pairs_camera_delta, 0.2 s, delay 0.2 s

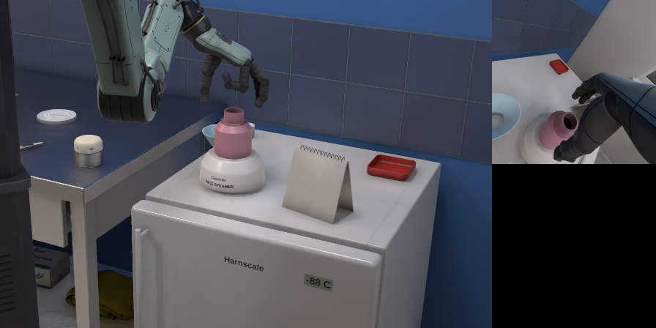R -31 -146 1782, 1 92 39, 100 3 -7, 102, tips 19 -4 148, 31 117 150, 9 116 150, -13 48 80. Base. Camera 731, 3 -93 -37

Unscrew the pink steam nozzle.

position x=+5 y=+3 z=-7 rotation rx=-1.3 ry=+1.9 rz=+2.7 thumb thumb_x=+0 thumb_y=+0 thumb_z=+0 index index_x=+0 index_y=+0 index_z=+0 ring ring_x=+0 ring_y=+0 ring_z=+0 | base forward=+0 left=+0 turn_left=+0.0
